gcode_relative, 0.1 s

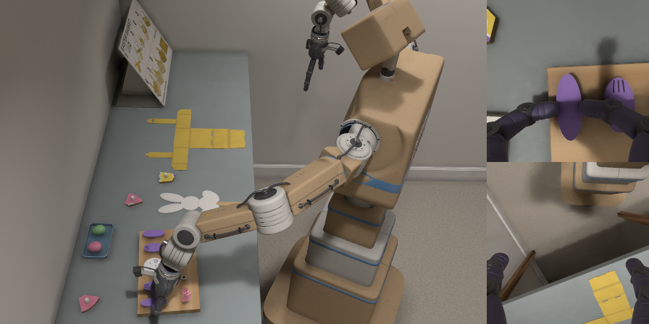R 288 -192 266, 0 0 -100, 0 100 0, 126, tips 0 -74 146, 0 74 147. L 388 711 30, 29 18 -94, 53 -85 0, 21, tips 0 20 130, 0 -17 130. Base. Camera -147 1374 1327, 29 -67 -68, -90 -43 4

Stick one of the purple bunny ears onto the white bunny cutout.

T2 G91 G1 X0.2 Y-1.4 Z7.3 A0.0 B0.0 C0.2 S5.9
